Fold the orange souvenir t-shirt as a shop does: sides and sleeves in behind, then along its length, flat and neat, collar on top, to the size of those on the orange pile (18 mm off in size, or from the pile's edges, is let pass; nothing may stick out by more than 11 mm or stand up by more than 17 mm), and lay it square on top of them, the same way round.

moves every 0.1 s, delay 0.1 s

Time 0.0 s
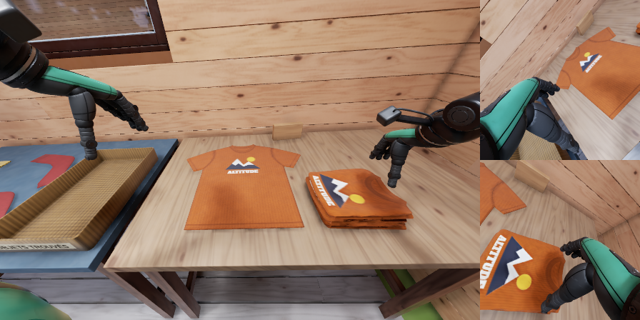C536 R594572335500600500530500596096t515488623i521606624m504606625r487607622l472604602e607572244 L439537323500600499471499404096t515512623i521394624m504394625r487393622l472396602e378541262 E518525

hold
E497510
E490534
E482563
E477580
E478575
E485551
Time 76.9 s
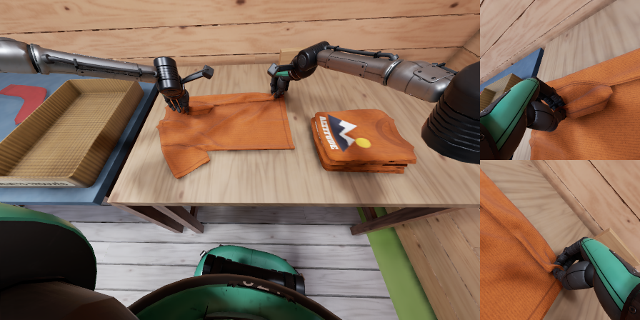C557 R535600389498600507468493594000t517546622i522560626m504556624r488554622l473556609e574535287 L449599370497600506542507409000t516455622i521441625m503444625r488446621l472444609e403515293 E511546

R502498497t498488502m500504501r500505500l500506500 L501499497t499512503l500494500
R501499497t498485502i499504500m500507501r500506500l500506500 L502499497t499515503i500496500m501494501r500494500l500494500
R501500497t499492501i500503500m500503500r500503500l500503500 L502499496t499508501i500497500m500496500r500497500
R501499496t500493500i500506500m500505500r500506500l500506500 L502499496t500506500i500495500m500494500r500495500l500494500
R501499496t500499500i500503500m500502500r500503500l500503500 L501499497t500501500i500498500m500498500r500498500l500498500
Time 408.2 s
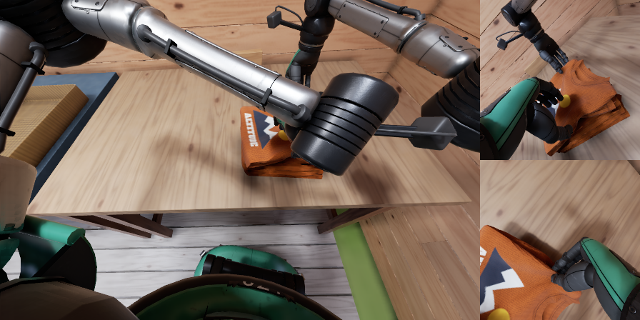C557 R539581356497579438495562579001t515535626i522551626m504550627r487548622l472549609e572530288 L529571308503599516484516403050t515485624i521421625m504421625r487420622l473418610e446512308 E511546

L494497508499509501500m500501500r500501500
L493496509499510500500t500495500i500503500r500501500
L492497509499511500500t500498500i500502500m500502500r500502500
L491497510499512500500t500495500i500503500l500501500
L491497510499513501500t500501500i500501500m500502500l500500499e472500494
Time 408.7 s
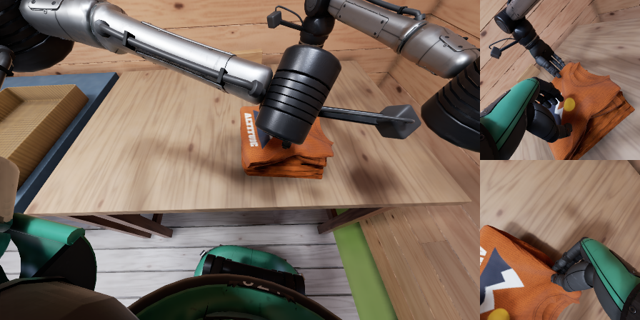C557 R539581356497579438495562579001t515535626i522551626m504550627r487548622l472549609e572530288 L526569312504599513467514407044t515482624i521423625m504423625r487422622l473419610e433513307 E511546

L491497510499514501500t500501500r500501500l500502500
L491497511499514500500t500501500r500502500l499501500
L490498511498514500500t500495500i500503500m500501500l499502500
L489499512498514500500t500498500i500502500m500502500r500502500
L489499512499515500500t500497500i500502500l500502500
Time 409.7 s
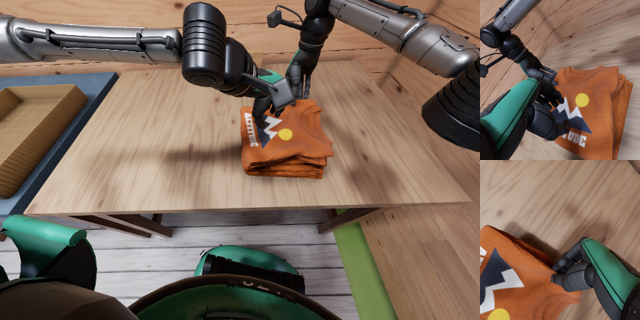C557 R539581356497579438495562579001t515535626i522551626m504550627r487548622l472549609e572530288 L516569323510599508425513435033t515476624i521429625m504427625r487427622l472424609e407519297 E511546

L488502511501515499500t500498500i500501500m500500501
L487502511501515499500t500499500i500501500m500501500r500502500l500502500
L487503510501514499500t500497500i500501500
L488503511501514498500t500493499i500503500m500503500l500502500
L489503511501514498500t500499500i500501500m500501500r500501500
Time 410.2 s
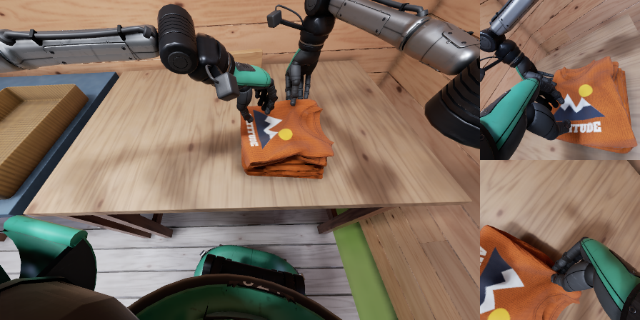C557 R539581356497579438495562579001t515535626i522551626m504550627r487548622l472549609e572529287 L510570329514599506412515456029t515474624i521430625m504429625r488429622l472427609e400522292 E511546

L489504510501513498500t500495499i500503500m500502500l500502500
L490504509501512499500t500504501i500500501l500501500
L489505509501512499500
L490506509501511499500i500499500
L491507508501510498500
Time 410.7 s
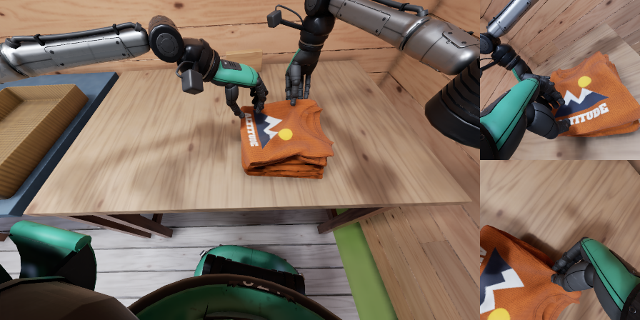C557 R539581356497579438495562579001t515535626i522551626m504550627r487548622l472549609e572529287 L505572333518598504405519476029t515475625i521431626m504431625r488430622l472428609e397526290 E511546

L491508507501510499500
L492509507500509499500
L493508506500508499500
L494508505500507498500
L494506505501506498500
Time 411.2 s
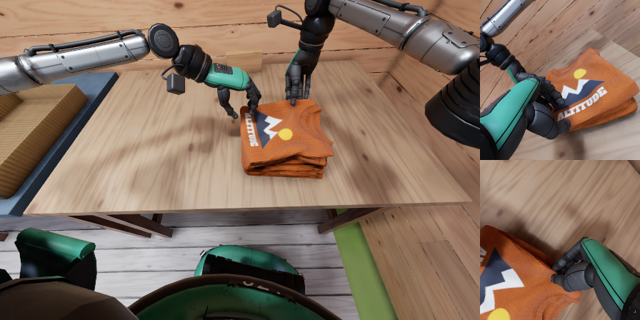C557 R539581356497579438495562579001t515535626i522551626m504550627r487548622l472549609e572529287 L501576337521598502403521490029t515475625i521431625m504431625r488430622l472428609e397531290 E511546

L495506504500505499500e501501501
hold
hold
hold
L500502500
L500504500
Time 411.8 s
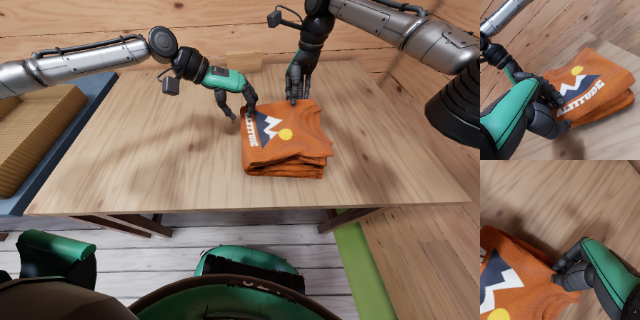C557 R539581356497579438495562579001t515535626i522551626m504550627r487548622l472549609e572529287 L500578338522597501403522495029t515475625i521431625m504431625r488430622l472428609e397531291 E511546

L500507500
L500507500501500499500
L500509500
L500509500
L500509500500500499500
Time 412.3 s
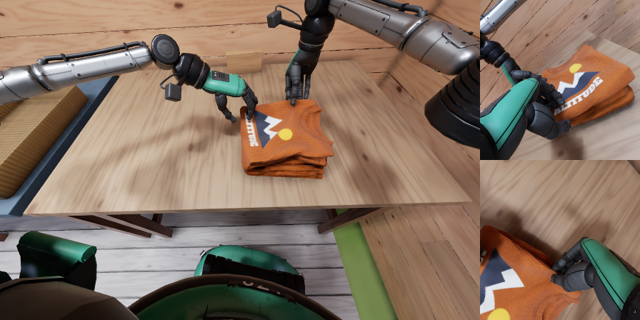C557 R539581356497579438495562579001t515535626i522551626m504550627r487548622l472549609e572529287 L500582338523597502403523495029t515475625i521431625m504431625r488430622l472428609e397533291 E511546

L500509500
L500507500
L500505500
hold
L500501499
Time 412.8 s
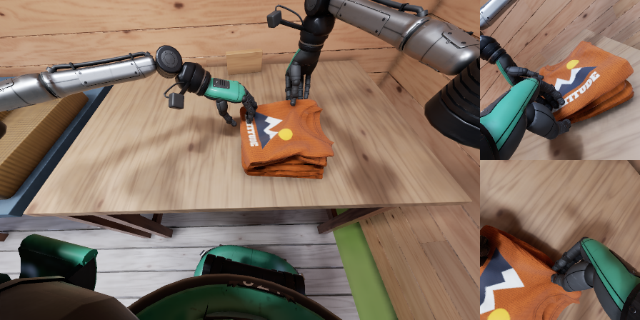C557 R539581356497579438495562579001t515535626i522551626m504550627r487548622l472549609e572529287 L500585338524597502403524495029t515475625i521431625m504431625r488430622l472428609e397534290 E511546

hold
Lt500494500i500505500m500505500r500505500l500505500
hold
Lt500494500i500505500m500505500r500506500l500505500
Lt500495500i500505500m500505500r500506500l500505500
